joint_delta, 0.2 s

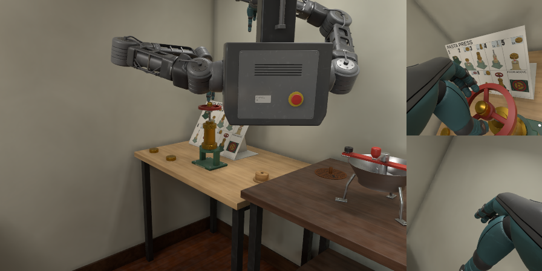R joints 125 16 -75 93 57 -102 80, 517 14 694, 52 1 -85, 84 -19 51, 96, tips 15 -12 123, 21 106 124, 4 106 125, -13 107 122. L joints 132 69 -123 136 -107 64 -119, 447 210 346, 1 0 -100, -98 18 -1, 51, tips 15 -14 125, 24 -80 126, 6 -80 125, -10 -41 65. Torso joints 407. Base. Camera -1128 220 564, 97 1 -25, 1 -100 0

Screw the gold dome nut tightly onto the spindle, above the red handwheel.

Rt500500500i500500500r500500500 L536523517524545534486519t500510500i500492500m500491500r500500500 B500500500
